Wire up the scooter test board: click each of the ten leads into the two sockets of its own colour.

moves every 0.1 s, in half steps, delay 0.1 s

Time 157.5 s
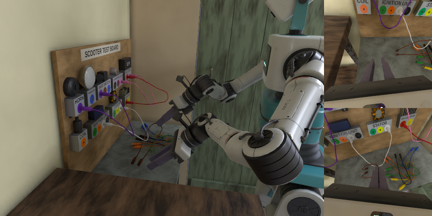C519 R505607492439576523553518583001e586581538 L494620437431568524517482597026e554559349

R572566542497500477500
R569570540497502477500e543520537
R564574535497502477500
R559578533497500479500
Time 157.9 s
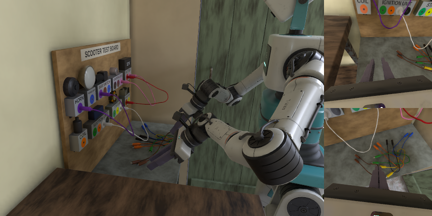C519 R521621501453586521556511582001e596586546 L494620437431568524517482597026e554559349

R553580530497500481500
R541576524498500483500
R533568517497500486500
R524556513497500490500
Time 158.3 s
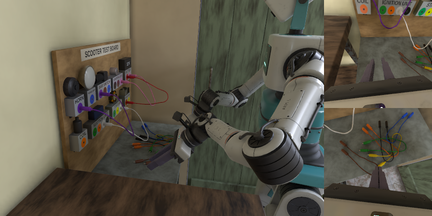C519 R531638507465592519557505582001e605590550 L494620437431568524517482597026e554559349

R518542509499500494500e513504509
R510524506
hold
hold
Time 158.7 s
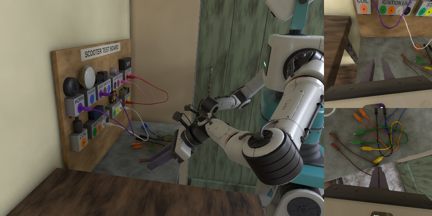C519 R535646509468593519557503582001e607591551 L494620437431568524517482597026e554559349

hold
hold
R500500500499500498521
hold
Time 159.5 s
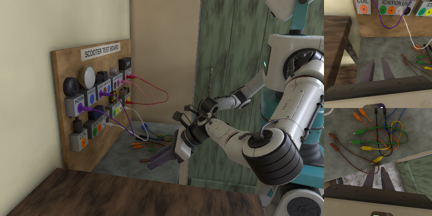C519 R535646509469593518557503582022e607591551 L494620437431568524517482597026e554559349

R500490500
R500476500
R498460501
R498450501
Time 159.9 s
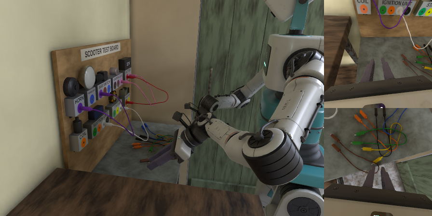C519 R535641509469593518557503582022e606590551 L494620437431568524517482597026e554559349

R499448498
R499454498
R500468500
R500486500
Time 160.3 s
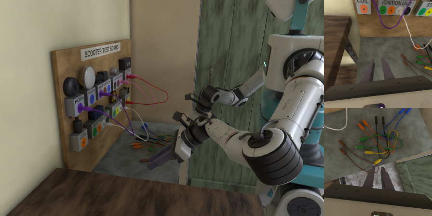C519 R534631509469593518557503582022e603588551 L494620437431568524517482597026e554559349

hold
hold
hold
R483492497502496504500 L500494513496504496500
R465482493503490510500 L500488527492508493500
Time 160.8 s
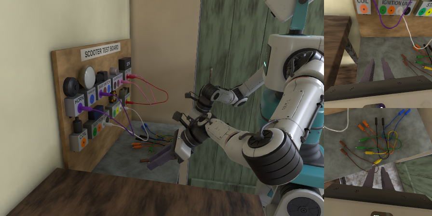C519 R534631509469593518557503582022e602588551 L494620438432569524517483597026e553559350

R451474491503484514500e481482507 L500486536488510488500
R441470489504480518500e478478511 L502484539487512487500
R434466488504476522500 L503482537490510489500
R430464485504474522500 L502486530494508492500
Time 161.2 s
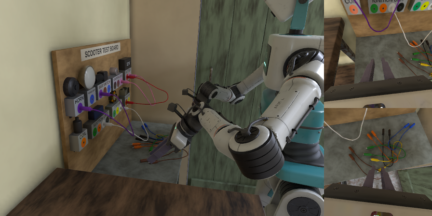C519 R522625507456588516545506589022e598584553 L494617446440576523524489597026e547560357

R431464487504476522500 L500492518496504496500
R435468485503478521500
R447474488503484514500
R462478492501492506500
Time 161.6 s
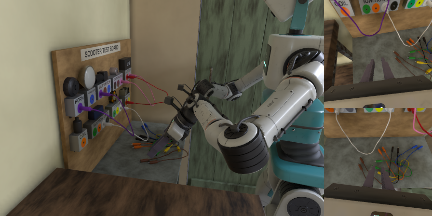C519 R508617504440580510527509596022e594581553 L494615449442579522525491596026e545560359

R480488496
R493496499
hold
hold
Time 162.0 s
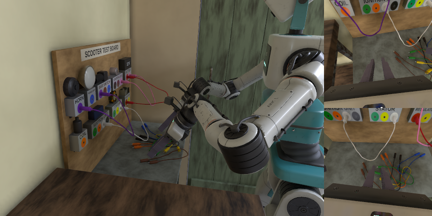C519 R504615503439579509525509596022e593580553 L494615449442579522525491596026e545560359

hold
B500500505
B500500520
R501500497 B499500537
R500500496 L501500497 B499500548
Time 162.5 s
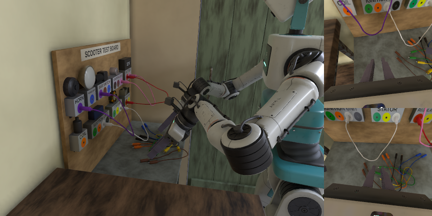C519 R502615498439579506522509597022e588580550 L495615443441579520521492597026e551560354

B499500549
B500500539
B500500520
R499500502
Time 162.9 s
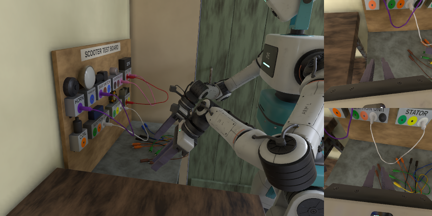C519 R499615480438579498509509599022e577580544 L498615425439579512509491599026e563560345

R499500504 L499500502
hold
hold
L500500500
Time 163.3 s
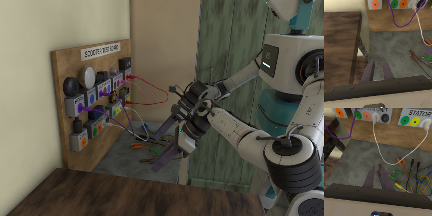C519 R498615481438579498509509599022e578580545 L498616425439579512509491599026e563560346

hold
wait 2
Re508512491
Re517526480
Re523534472
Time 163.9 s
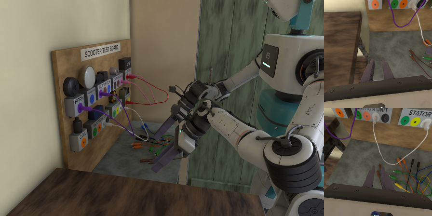C519 R498615480438579498509509599022e579582543 L498615425439579512509491599026e563560346

Re523532472
hold
hold
hold
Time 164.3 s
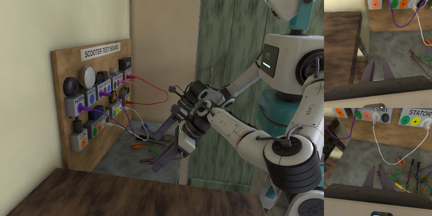C519 R499615480439579498509509599022e582586539 L498615425439579512509491599026e563560346

R503484510498500501485 L499508517500496500497
R506468519495498504500 L501516537498492501500
R509452529490498507500 L501524558496488501500
R513440536484496511500 L498530571496484501500
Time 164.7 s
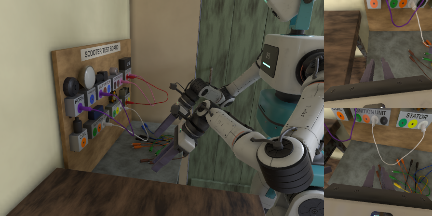C519 R499611483437578495508512599018e584586544 L498618431439579509505492600024e558567355

R515428544482494516500 L498534584496478501500
R514422546480494518500 L498536590494476502500e465548629
R497424545477494507500 L500538592494474502500e475538635
R475432541475494493500 L498536592495474504500e486530636
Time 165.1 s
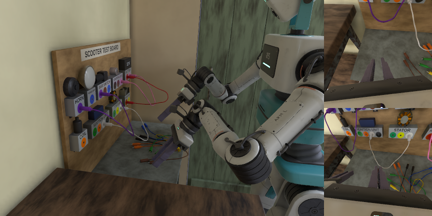C519 R502594493429568482501527596004e591584557 L498626449438578496488496599023e551577382

R452452529478496488500 L499536594495476504500e499522636
R439474514483496491500 L500536592496478501500e508512633
R445490504490498495500 L500534585498480501500e515502623
R461498501496500499500 L500530577499486502500e517496608
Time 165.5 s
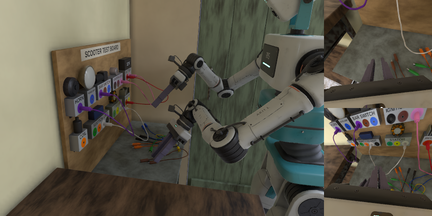C519 R492585498435570469501541591004e585578558 L498634469439577481469500595023e552580412

R479500500 L499524561501494502500
L500516542500498500500
L499508519
R500500500 L500504506502502499500
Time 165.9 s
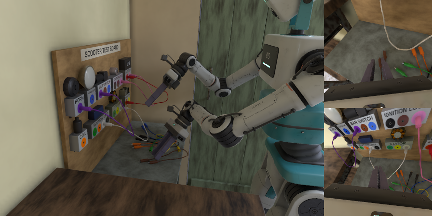C519 R488585498435569468501542591004e584578557 L498639481440576476464501593023e555579425

hold
hold
hold
L498502501499500504500
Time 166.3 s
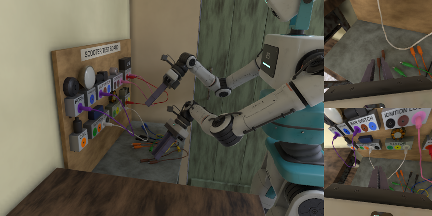C519 R488585498435569468501542591004e584578557 L498639481440577477464500593023e555579424

L496506499498502507500
L498510501497502511500
L498510499496502514500
L498512501495502512500
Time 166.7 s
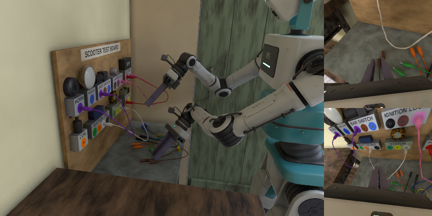C519 R488585498435569469501542591004e584578557 L497641481435572476465500594023e557580425

L498516499496502507500
L498518499497502505500
L500518500
L501512502
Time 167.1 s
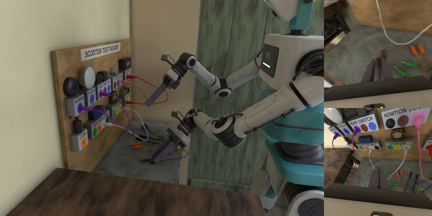C519 R488585498435569469501542591004e584578557 L497644481431568475467500594023e559582426

hold
L500502500
L499500498502500499477
L499500498
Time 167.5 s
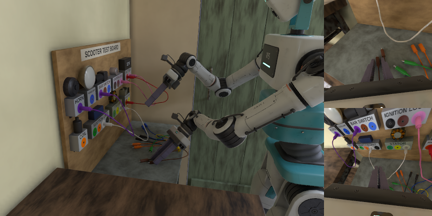C519 R488585498435569469501542591004e584578557 L497645481431568475467500594023e559582426

hold
hold
hold
hold
R518500499 L502488499502504499500
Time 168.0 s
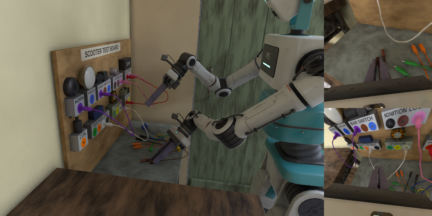C519 R488585498435569469501542591004e584578557 L497645481431568476466500594012e559582426

R537502499 L501476498504510501500
R556510498502498501500 L502470487509516502500
R566522497507494504500 L504470480511524501500
R558550493512490505500 L506474471513528502500e477498394
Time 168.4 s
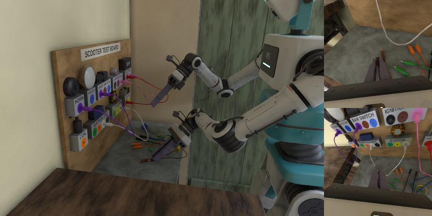C519 R497587498435569469499541591004e591581561 L497640479428568486476494597012e555583412

R541576490515486508500 L507480467515530502500e481492387
R519592488519484509500 L508484464515530502500e493490383
R504596486519482509500 L510488462515530502500e501484385
R498596486519482509500 L510490462515528502500
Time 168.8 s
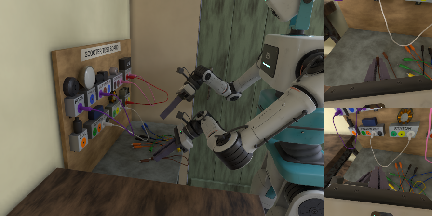C519 R504604495434569470487528595004e601586563 L499635472427567511499483599012e553580387

R499596488520482511500 L510490464513526502500
R496596487520484511500 L509492468509518502500
R492594486520484511500 L507494473506510500500
R475586480517484509500 L504496484
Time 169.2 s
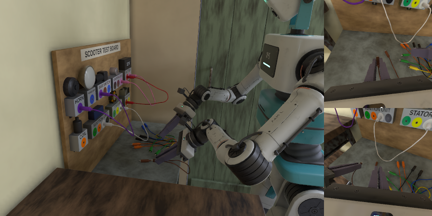C519 R503625492432568472473512595004e606590560 L501633464429565529516475596012e556576370

R455572474515486508520
R441544471512490507500
R438518473507494504500
R446504479
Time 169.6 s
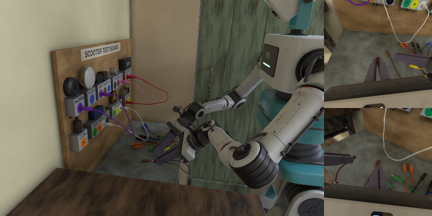C519 R493638487431567473463500593022e597591551 L501633463430564530516474595012e556576369

R462500486
R481498493
hold
hold
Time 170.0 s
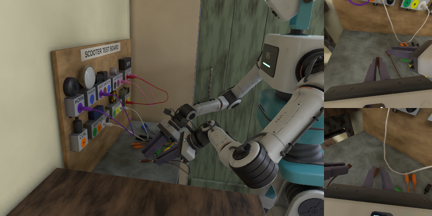C519 R486639484431567473463500593024e593590547 L501633463429564530516474595012e556576369

hold
hold
R500502500500504500500
R499504498500508500500e501506489
R499504496500512500500e501510483
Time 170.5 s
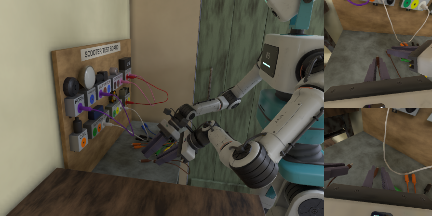C519 R486639484430567474465500594024e593591546 L501633463429564530516474595012e556576369

R499506498500516500500
R499506498501518502500
R499506498501520502500
R499508498501518502500
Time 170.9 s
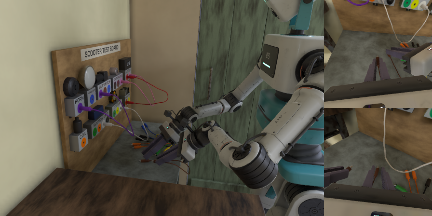C519 R486640483427566482476500597024e595595540 L501633463429564530516474595012e556576369

R499508498500518500500
R499512498500514500500
R499514498501508502500
R500518500
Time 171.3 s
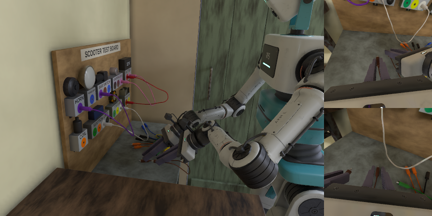C519 R486642483425566491488499599024e596597534 L501633463429564530516474595012e556576369

R500518500
R499512498
hold
R500504500499500498477
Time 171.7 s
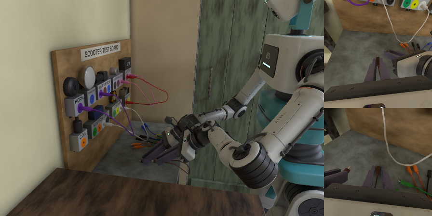C519 R486645483425565492488499599024e597597533 L501633463429564530516474595012e556576369

hold
hold
hold
hold
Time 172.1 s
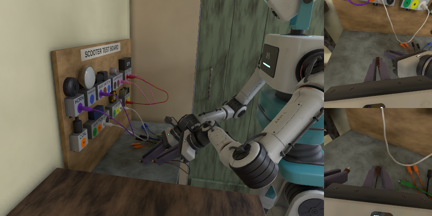C519 R486645482425566491488500599012e597597533 L501633463429564530516474595012e556576369

hold
R501504502
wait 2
R518494503 L499482504
R538484508 L498458507
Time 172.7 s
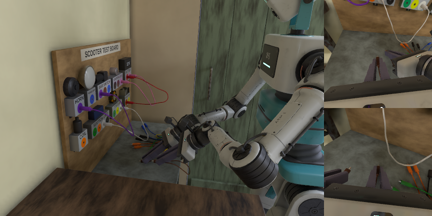C519 R486645483425566492488500599012e598598534 L501632463429564529516474595012e555576369

R560476511498502501500 L497434511498500499500e475474507
R574474516498504501500 L498418513e470468511
R559448524498506501500 L499406517498500501500e469468515
R537418533496506501500 L499402517496500501500e466466520
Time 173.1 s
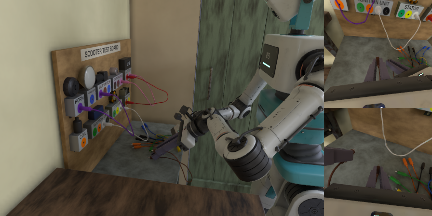C519 R500639486425566492490501600012e608600541 L501617466430565529516475595012e550570371

R517402537496506499500 L497398518e464462525
R506398536496506499500e481484528 L495396518496500501500e465460529
R502396535496508499500e473482523 L496398516e466458533
R502396535496508501500e471482515 L497398518496500501500e467456537
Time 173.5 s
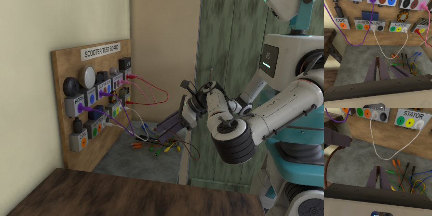C519 R504618493425566493495504600012e606597547 L500594469429565528517477596012e542561378

R503398537496508501500e468482512 L495398518e468452539
R503398537496510499500e461480509 L491400517498500501500
R504398536496510499500 L470410519496500501500
R504398534496508499500 L444424523
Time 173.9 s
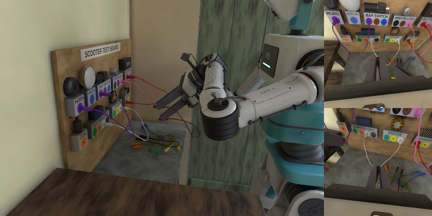C519 R505595502424565496502508600012e598592549 L498572473429565527517479596012e536550386

R502398535494508502500 L421456523498500501500
R498400536494510502500 L404486522
R480408537496510499500 L397504518499500502500
R454422536496508499500 L397510518e495488525
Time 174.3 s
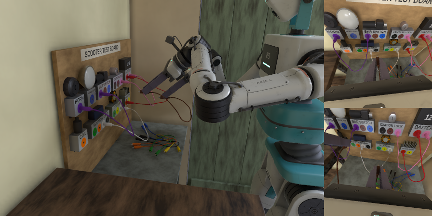C519 R505573509424565498508512599012e585584549 L480564478430567525516481597012e534545392

R424454533496508501500 L403512516499500502500e495484525
R404484527496508501500 L415510515
R394502521496506501500 L434508509
R395508519497506503500 L454508505
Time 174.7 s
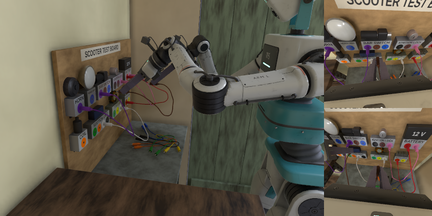C519 R487564516425566501514515598012e575576546 L461566481429567524516483597012e533542398

R403510518497506503500 L476504503
R413512515
R431510512
R452508508 L500502500
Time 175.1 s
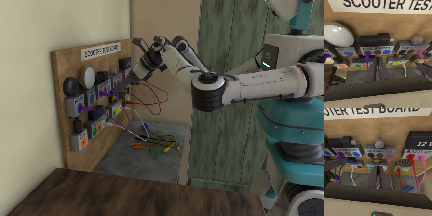C519 R467566520425566501517517597012e569570543 L456566482429566524517483597012e533542399

R475504505
hold
hold
hold
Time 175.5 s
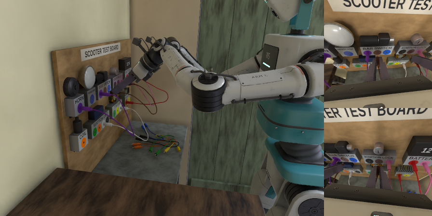C519 R462567520424565502517517597012e568569542 L456567482429566524517483597012e533542399

hold
hold
R490502501 L492498502
R480502504 L485498505
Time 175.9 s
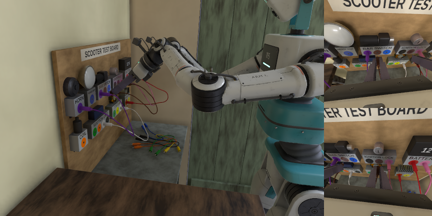C519 R462567521424565502517517597012e568569542 L456567482429566524517483597012e533542400

R480502504 L485498505
R486500502 L486498502
R488498501 L486498502
R486500502 L486500502
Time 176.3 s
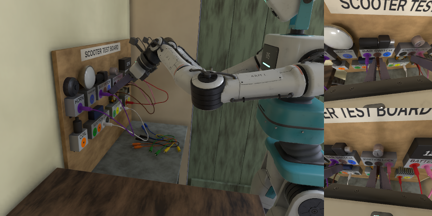C519 R458567521424565502517517597012e567567541 L453566483429566524517483597012e532541402

R482500503 L484500503
R475502505 L478500502
R472502504 L472500504
R470502505 L472500504
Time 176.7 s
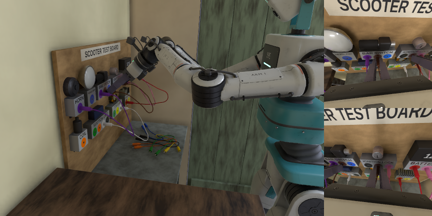C519 R456567522425566502517517597012e565565540 L450566483430567524517483597012e533541404

L474500504
hold
hold
R486502502 L488500501
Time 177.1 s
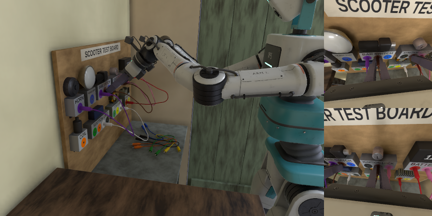C519 R456567522426567502517517597012e565564540 L450566483430568524517483597012e533540405

R498502499 L498500501
R502502499 L500500500
R499502498501500502514 L500500500501500502514
L500500500501500502500
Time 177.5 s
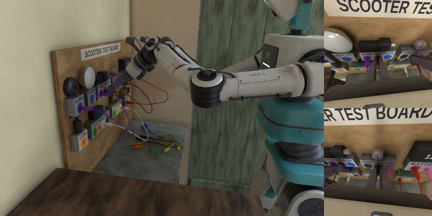C519 R456567522424565502517517597012e566566541 L450566483429566524517483597012e532541403

hold
L499500498
hold
L500500500
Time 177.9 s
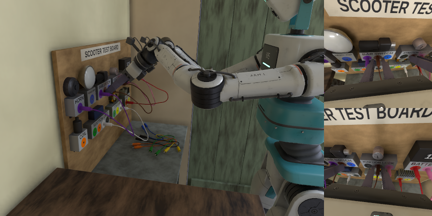C519 R456567521424565502517517597026e566566540 L450566483429566524517483597026e532541403

R502500501 L502500499
R518496499 L518496497
R538488493e513512515 L539490492
R560482491 L564484489e499498469
